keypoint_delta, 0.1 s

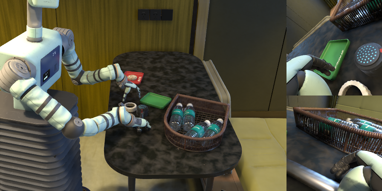R 16 1024 1547, 3 82 57, 100 -1 -4, 43, tips 13 11 104, 18 67 105, 3 68 105. L -39 968 1752, 0 100 0, -85 0 -53, 81, tips 13 9 104, 18 -87 105, 3 -88 105. Base. Camera 1041, 1 48 88, 100 -3 0

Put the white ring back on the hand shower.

R501502500494499501503499501t500499500i500500500m499501501 L496502504498499501498500501t500500500i500500500m500500500 B500500500
